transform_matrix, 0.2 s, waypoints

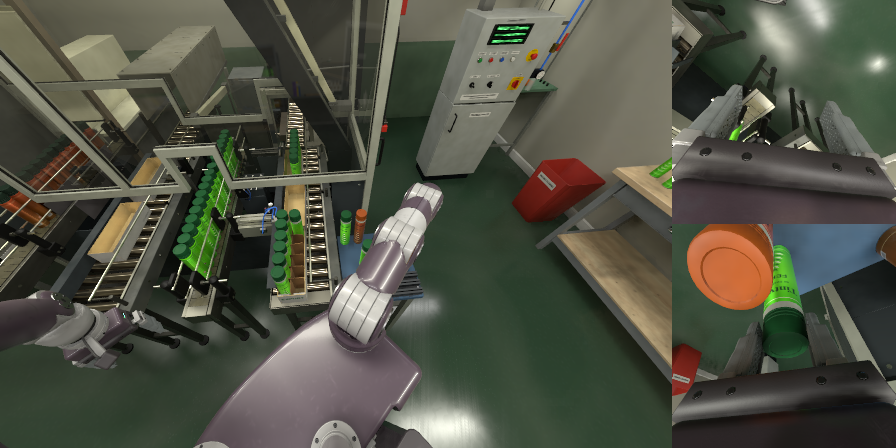R 202 -759 220, 18 -24 -95, 81 58 0, 51. L 411 212 442, 0 0 -100, 0 100 0, 94. Base. Head -45 52. Camera -5 -57 1043, 44 -43 -79, -71 -71 0
right matrix: -0.557 0.811 0.176 0.202 0.775 0.584 -0.239 -0.759 -0.297 0.003 -0.955 0.220; gripper: 0.051
left matrix: -1.000 0.000 -0.002 0.411 0.000 1.000 0.001 0.212 0.002 0.001 -1.000 0.442; gripper: 0.094
base: 0.000 0.000 0.000
head: -0.785 0.907

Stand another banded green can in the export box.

right matrix: -0.560 0.810 0.175 0.202 0.775 0.586 -0.235 -0.758 -0.293 0.004 -0.956 0.327; gripper: 0.041
left matrix: -1.000 0.000 -0.001 0.412 0.000 1.000 0.000 0.213 0.001 0.000 -1.000 0.441
base: 0.000 0.000 0.001
